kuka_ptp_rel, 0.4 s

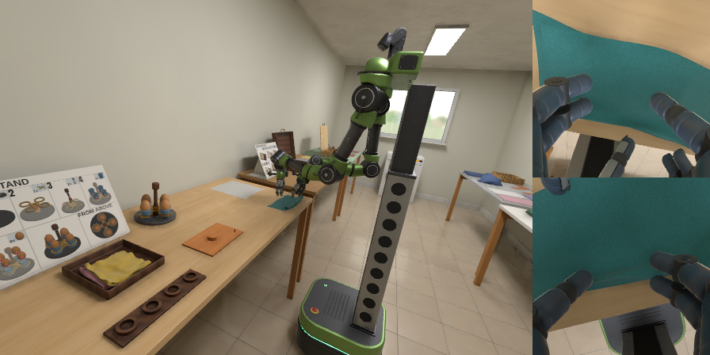R joints -26 -12 109 27 -63 116, 425 -30 884, 25 -4 -97, -19 -98 -1, 49, tips 0 -34 145, 12 32 146, -12 32 147. L joints -16 11 86 37 -86 118, 505 29 893, -12 1 -99, 16 -99 -3, 50, tips 0 34 145, 12 -33 147, -12 -33 147. Torso joints 728. Base. Camera -34 1435 1381, 41 -88 -26, -89 -44 11

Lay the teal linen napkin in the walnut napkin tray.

R: PTP_REL {A1 -2.21, A2 2.30, A3 -5.11, A4 -0.17, A5 -0.17, A6 -2.45}
R: GRIP(49.9)
L: PTP_REL {A1 -2.59, A2 7.31, A3 -14.57, A4 2.42, A5 -1.05, A6 -4.04}
L: GRIP(50.6)
